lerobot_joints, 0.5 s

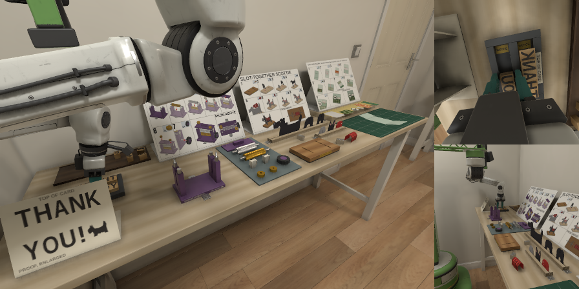R joints -94 86 109 121 -64 -83 -118, 605 247 37, 2 24 -97, 100 -7 0, 37. Torso joints 410. Base. Camera 9 172 414, 76 -46 -46, -54 -84 -4
{"j1.pos": -93.9, "j2.pos": 86.2, "j3.pos": 108.6, "j4.pos": 121.1, "j5.pos": -64.1, "j6.pos": -82.5, "j7.pos": -117.8, "grip.pos": 39, "t1.pos": 410.4, "forward.pos": 0.0, "left.pos": 0.0, "turn_left.pos": 0.0}

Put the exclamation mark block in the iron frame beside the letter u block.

{"j1.pos": -94.4, "j2.pos": 87.9, "j3.pos": 106.3, "j4.pos": 122.2, "j5.pos": -67.1, "j6.pos": -83.1, "j7.pos": -117.4, "grip.pos": 25, "t1.pos": 410.0, "forward.pos": -0.1, "left.pos": 0.0, "turn_left.pos": 0.0}
